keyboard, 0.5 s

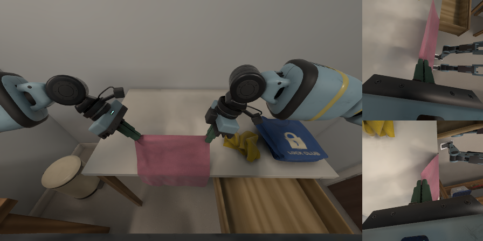R 95 342 246, -26 97 -5, 0 -5 -100, 2. L -155 332 249, 57 82 -6, -4 -5 -100, 2. Base. Head 0 46. Camera 1292, 0 72 70, 100 0 0

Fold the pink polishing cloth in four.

R> d1 f32 w57 k2 q1 x2 L> f36 w60 k2 e1 x2
